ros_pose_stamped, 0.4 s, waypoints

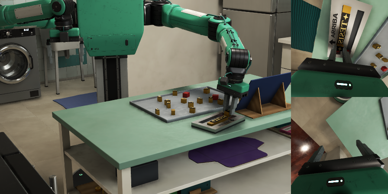R 574 -199 1100, 0 0 -100, 0 100 0, 110. L 753 409 911, -11 -9 -99, -79 -60 14, 20. Base. Camera 2295 -88 1450, -95 11 -29, 12 99 -2
right_pose: {position: {x: 0.5737, y: -0.1989, z: 1.0998}, orientation: {x: 0.000, y: -1.000, z: 0.001, w: 0.001}}
right_gripper: {position: 0.1100}
left_pose: {position: {x: 0.7533, y: 0.4090, z: 0.9106}, orientation: {x: 0.893, y: -0.444, z: -0.030, w: 0.066}}
left_gripper: {position: 0.0200}
base: {forward: 0.0000, left: 0.0000, turn_left: 0.000}

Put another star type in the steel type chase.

right_pose: {position: {x: 0.5736, y: -0.1989, z: 1.0998}, orientation: {x: 0.000, y: -1.000, z: 0.001, w: 0.001}}
left_pose: {position: {x: 0.7529, y: 0.4096, z: 0.9088}, orientation: {x: 0.893, y: -0.443, z: -0.031, w: 0.067}}
left_gripper: {position: 0.0000}
base: {forward: 0.0000, left: 0.0001, turn_left: 0.000}
